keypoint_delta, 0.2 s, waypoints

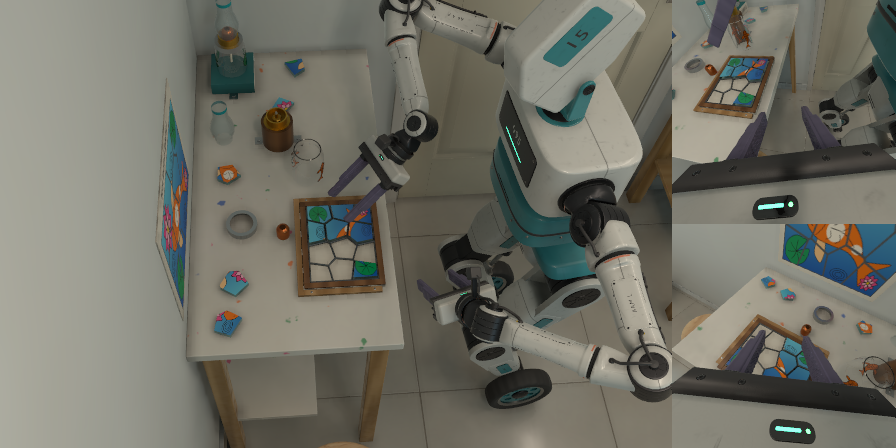R 38 1475 1011, -65 68 -34, -46 0 89, 68. L 251 1526 839, -26 64 72, 94 0 35, 65. Base. Camera 2433, 1 84 54, 100 -2 0

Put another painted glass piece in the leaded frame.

R479490537478501517499499526 L500500500 B500500500
